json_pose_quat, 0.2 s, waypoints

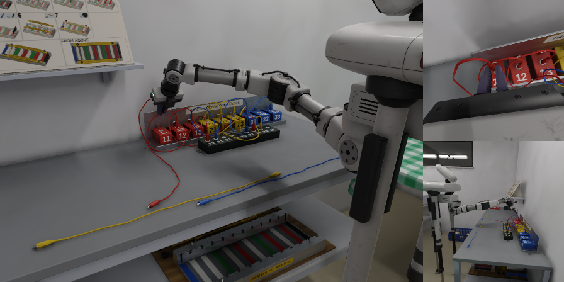R 975 225 149, 64 0 -77, -1 -100 -1, 11. Base. Camera -209 723 511, 79 -49 -36, -52 -85 0
{"arm": {"position": [0.975, 0.225, 0.149], "rotation": [0.001, -0.940, 0.006, -0.342], "gripper": 0.011}, "base": [0.000, 0.000, 0.000]}

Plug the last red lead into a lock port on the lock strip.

{"arm": {"position": [0.979, 0.225, 0.116], "rotation": [0.000, -0.939, 0.004, -0.343], "gripper": 0.000}}
